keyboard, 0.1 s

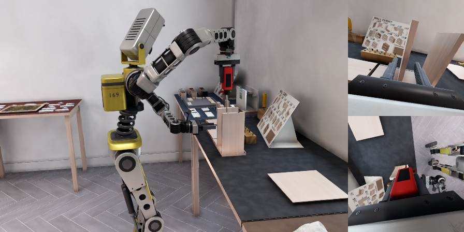R 244 212 1459, 1 100 0, -99 1 -14, 42. L 200 496 1653, 100 2 8, 8 0 -100, 44. Base. Camera 1432, -1 25 97, 100 3 0

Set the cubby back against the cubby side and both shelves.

R> x10
